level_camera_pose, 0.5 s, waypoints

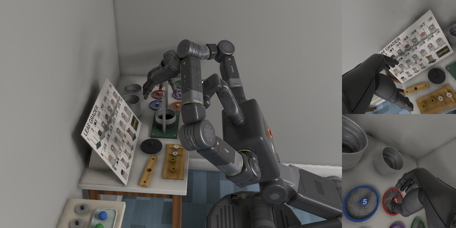R -83 1048 1693, 7 99 9, -84 1 54, 34, tips 15 21 124, 21 70 125, 4 71 125, -12 72 121, -27 74 109. L -38 782 1209, 0 100 0, 100 0 -8, 96, tips 15 12 123, 21 -106 124, 4 -106 125, -13 -107 122, -28 -104 102. Base. Camera 1132, 0 59 81, 100 0 0
R479762673507599509416501554034t500500500i500500500m500500500r500500500l500500500 L491696552500600500600500492096t500500500i500500500m500500500r500500500l500500500 B500500500

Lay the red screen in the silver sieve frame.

R483768684507599510416500554034t500501500i500502500m500501500
